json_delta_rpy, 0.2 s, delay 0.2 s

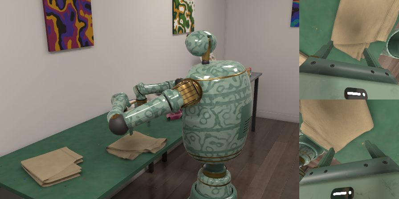R 487 -62 123, -1 -9 -100, 92 -39 2, 95. L 490 144 138, 18 -29 -94, -98 -12 -15, 95. Base. Camera -504 1403 764, 52 -81 -27, -84 -53 -3

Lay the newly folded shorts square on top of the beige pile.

{"right": {"position": {"x": 7.7, "y": 3.1, "z": -7.1}, "rotation": {"roll": -0.7, "pitch": 0.1, "yaw": 5.0}}, "left": {"position": {"x": 8.5, "y": -1.8, "z": -10.7}, "rotation": {"roll": 1.7, "pitch": 2.2, "yaw": -1.5}}}
